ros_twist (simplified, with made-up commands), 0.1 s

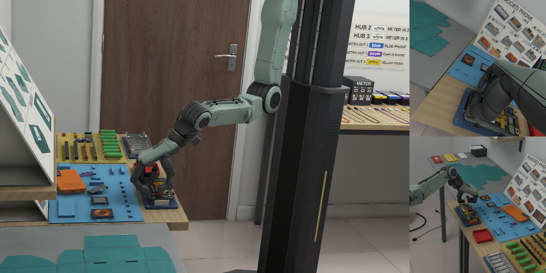R 560 108 39, 3 12 -99, 92 -39 -2, 13, tips 22 33 128, 23 78 131, 8 52 90, -13 49 80. Camera 1319 1511 705, -53 -80 -29, -85 53 9

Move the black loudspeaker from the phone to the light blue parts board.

twist: {linear: {x: -0.010, y: 0.000, z: 0.000}, angular: {x: 0.00, y: 0.00, z: 0.00}}
gripper: {position: 0.010}
thumb: {thumb_x: 0.000, thumb_y: 0.012, thumb_z: -0.005}
index: {index_x: 0.006, index_y: -0.029, index_z: -0.010}
middle: {middle_x: 0.000, middle_y: 0.000, middle_z: -0.010}
ring: {ring_x: 0.000, ring_y: -0.001, ring_z: -0.011}
